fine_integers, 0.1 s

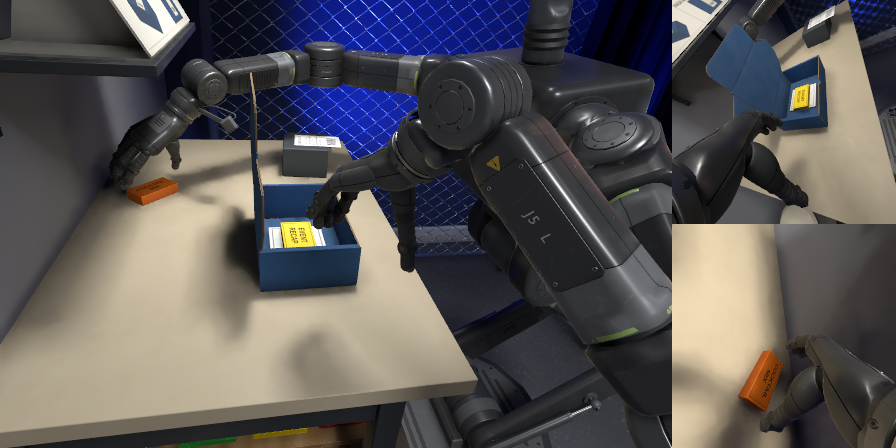R 716 -218 851, 30 -27 -91, 68 74 0, 96, tips 15 -16 121, 21 110 122, 4 111 123, -13 111 120, -27 103 103. L 372 224 960, 1 0 -100, -52 85 -1, 96, tips 15 15 122, 21 -109 123, 4 -110 124, -13 -109 120, -28 -107 100. Base. Camera 512 645 1234, -19 -84 -50, -98 18 8
71616,-21836,85115,9990,25537,-2057,9600,1506,-1593,12095,2127,11016,12176,365,11061,12289,-1283,11091,11959,-2671,10278,10295,37194,22378,95973,-8460,30207,-85,9600,1523,1534,12163,2130,-10868,12274,376,-10961,12395,-1294,-10929,12019,-2830,-10715,10036,0,0,0

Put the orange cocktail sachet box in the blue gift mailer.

71538,-21892,82950,10363,25447,-2217,9600,1515,-1522,12110,2121,11021,12172,371,11065,12283,-1275,11133,11964,-2821,10558,10092,37197,22377,95969,-8460,30204,-88,9600,1527,1543,12159,2121,-10804,12233,384,-10977,12333,-1283,-10912,12075,-2827,-10741,10080,17,-4,-2
